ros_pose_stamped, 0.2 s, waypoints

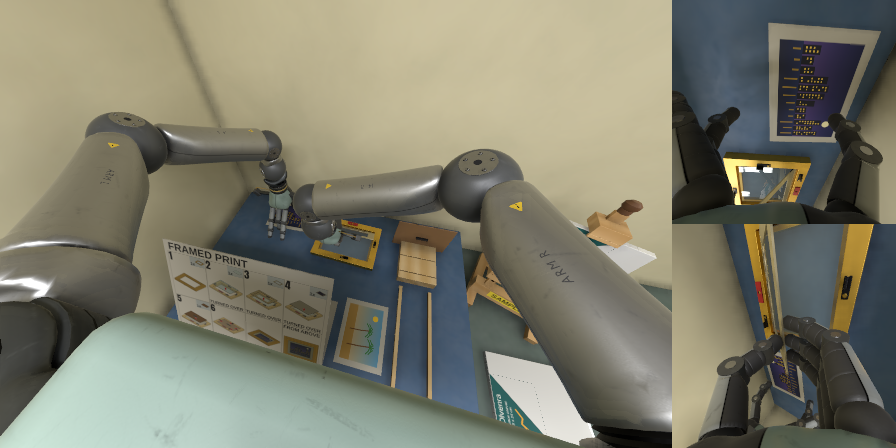R 551 136 104, 55 -2 -84, -84 4 -55, 0, tips 0 -10 144, 23 7 147, 0 8 147, -23 8 147. L 605 337 55, 3 0 -100, 100 1 3, 105, tips 0 63 145, 23 -103 129, 0 -60 146, -23 -102 129. Base. Head 15 52. Camera 129 22 707, 59 15 -79, 25 -97 0
right_pose: {position: {x: 0.5513, y: 0.1358, z: 0.1036}, orientation: {x: -0.661, y: 0.694, z: -0.206, w: 0.198}}
right_gripper: {position: 0.0000}
right_thumb: {thumb_x: 0.0000, thumb_y: -0.0101, thumb_z: 0.1444}
right_index: {index_x: 0.0230, index_y: 0.0073, index_z: 0.1469}
right_middle: {middle_x: 0.0000, middle_y: 0.0077, middle_z: 0.1466}
right_ring: {ring_x: -0.0230, ring_y: 0.0077, ring_z: 0.1470}
left_pose: {position: {x: 0.6049, y: 0.3368, z: 0.0551}, orientation: {x: 0.702, y: 0.712, z: 0.010, w: 0.011}}
left_gripper: {position: 0.1049}
left_thumb: {thumb_x: 0.0000, thumb_y: 0.0628, thumb_z: 0.1453}
left_index: {index_x: 0.0230, index_y: -0.1026, index_z: 0.1292}
left_middle: {middle_x: 0.0000, middle_y: -0.0597, middle_z: 0.1464}
left_ring: {ring_x: -0.0230, ring_y: -0.1025, ring_z: 0.1293}
base: {forward: 0.0000, left: 0.0000, turn_left: 0.000}
head: {pan: 0.257, tilt: 0.910}

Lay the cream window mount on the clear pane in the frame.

right_pose: {position: {x: 0.5497, y: 0.1354, z: 0.0928}, orientation: {x: -0.669, y: 0.701, z: -0.179, w: 0.172}}
right_gripper: {position: 0.0252}
right_thumb: {thumb_x: 0.0000, thumb_y: -0.0243, thumb_z: 0.1438}
right_index: {index_x: 0.0230, index_y: 0.0205, index_z: 0.1462}
right_middle: {middle_x: 0.0000, middle_y: 0.0208, middle_z: 0.1459}
right_ring: {ring_x: -0.0230, ring_y: 0.0210, ring_z: 0.1462}
left_pose: {position: {x: 0.6041, y: 0.3371, z: 0.0552}, orientation: {x: 0.702, y: 0.712, z: 0.009, w: 0.009}}
left_gripper: {position: 0.0791}
left_thumb: {thumb_x: 0.0000, thumb_y: 0.0523, thumb_z: 0.1450}
left_index: {index_x: 0.0230, index_y: -0.1029, index_z: 0.1292}
left_middle: {middle_x: 0.0000, middle_y: -0.0428, middle_z: 0.1445}
left_ring: {ring_x: -0.0230, ring_y: -0.1020, ring_z: 0.1296}
base: {forward: 0.0005, left: 0.0003, turn_left: 0.000}
head: {pan: 0.255, tilt: 0.909}
